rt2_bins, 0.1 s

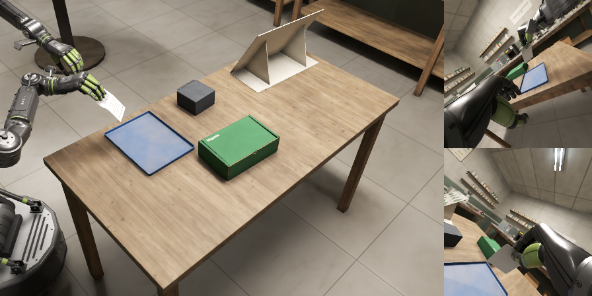R 566 27 1033, 79 -6 -61, 61 -3 79, 0, tips 15 39 124, 21 51 125, 4 50 124, -12 46 121, -28 49 109. L 405 275 952, 39 -27 -88, -72 50 -47, 44, tips 15 -17 125, 21 -76 125, 4 -77 125, -13 -78 121, -28 -79 109. Base. Camera 849 -1184 1921, 9 72 -69, 100 -7 5

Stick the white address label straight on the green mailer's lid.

0 128 128 128 128 128 128 255 128 128 128 128 128 128 128 128 128 128 128 128 128 128 128 128 128 128 128 128 128 138 128 128 128 128 128 128 128 128 128 128 128 128 128 128 128 128 124 129
